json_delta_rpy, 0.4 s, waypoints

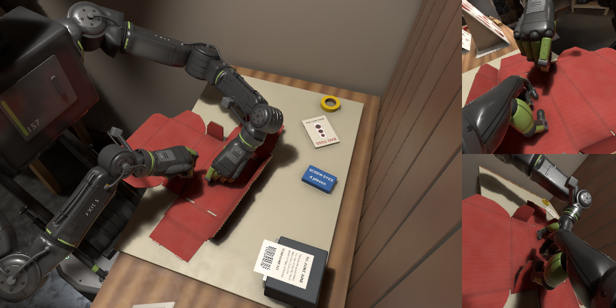R 382 118 53, 10 18 -98, 46 86 20, 7, tips 17 32 104, 18 64 106, 6 43 68, -9 40 60, -21 39 55. L 432 188 12, -42 0 -91, 1 100 0, 14, tips 17 -27 106, 17 -68 108, 6 -44 75, -10 -40 66, -22 -39 60. Base. Camera 809 -256 895, -34 47 -81, 84 54 -3

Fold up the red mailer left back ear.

{"right": {"position": {"x": 0.1, "y": 11.5, "z": -28.0}, "rotation": {"roll": 0.1, "pitch": -0.1, "yaw": -0.1}, "grip": 0.16, "thumb": {"thumb_x": 0.0, "thumb_y": -7.0, "thumb_z": 3.0}, "index": {"index_x": -0.8, "index_y": 3.4, "index_z": 1.5}, "middle": {"middle_x": 0.0, "middle_y": -0.6, "middle_z": 5.8}, "ring": {"ring_x": 0.0, "ring_y": -0.1, "ring_z": 5.6}, "little": {"little_x": -0.1, "little_y": -0.7, "little_z": 5.0}}, "left": {"position": {"x": -1.0, "y": -0.1, "z": -10.6}, "rotation": {"roll": 0.0, "pitch": 0.4, "yaw": -0.2}, "grip": 0.15, "thumb": {"thumb_x": -7.1, "thumb_y": -0.6, "thumb_z": 1.0}, "index": {"index_x": -1.0, "index_y": -1.9, "index_z": 2.0}, "middle": {"middle_x": 0.0, "middle_y": -0.1, "middle_z": 0.4}, "ring": {"ring_x": -0.1, "ring_y": 0.0, "ring_z": 0.0}, "little": {"little_x": 0.4, "little_y": -0.7, "little_z": -0.4}}}
